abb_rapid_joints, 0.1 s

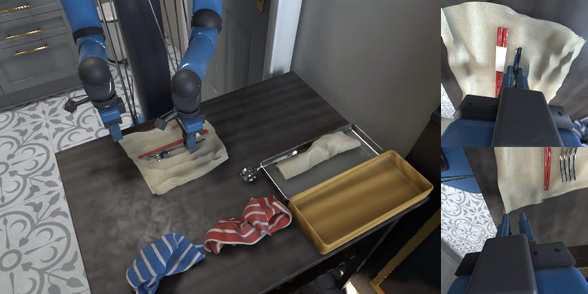R joints 7 -12 122 0 -110 -97, 350 -250 55, 0 0 -100, 100 -1 0, 21. L joints -35 17 82 2 -98 126, 457 -61 17, 0 -4 -100, 100 0 0, 9. Torso joints 650. Base. Camera 1106 -290 790, -58 30 -76, 46 89 -1
T_ROB_R: MoveAbsJ [7.1,-12.0,122.5,-0.2,-110.4,-96.8], vmax, fine, tool0;
T_ROB_R: g_MoveTo 21.0;
T_ROB_L: MoveAbsJ [-35.5,17.2,81.6,1.8,-97.5,125.5], vmax, fine, tool0;
T_ROB_L: g_MoveTo 9.2;
Set_torso [650.0];
Set_base [0.0,0.0,0.0];

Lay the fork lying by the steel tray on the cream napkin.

T_ROB_L: MoveAbsJ [-35.4,17.2,81.5,1.8,-97.4,125.5], vmax, fine, tool0;
T_ROB_L: g_MoveTo 24.2;
Set_base [0.0,0.1,0.0];
